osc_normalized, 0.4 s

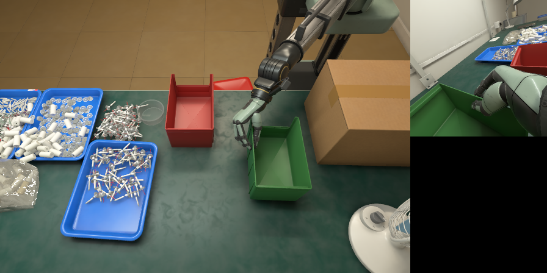R 754 -477 104, 74 19 -64, 26 -97 0, 0, tips 17 40 124, 23 53 126, 4 50 124, -12 49 120. Camera 1115 -604 759, -51 -2 -86, -1 100 -1

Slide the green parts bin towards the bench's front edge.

[-0.439, 0.196, 0.001, 0.000, 0.000, 0.000, 1.00, 0.000, 0.000, 0.000, 0.000, 0.000, 0.000, 0.000, 0.000, 0.000, 0.000, 0.000, 0.000]
